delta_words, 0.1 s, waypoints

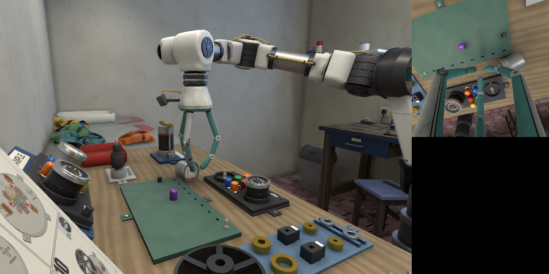R -25 202 617, 0 100 0, 32 0 95, 21, tips 0 -17 199, 15 8 200, -14 8 200. Camera 1126, 0 20 98, 100 -1 0

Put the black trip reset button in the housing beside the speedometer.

R left 86 down 19 away 38 cw 6 open 1t500500500i500500500m500500500
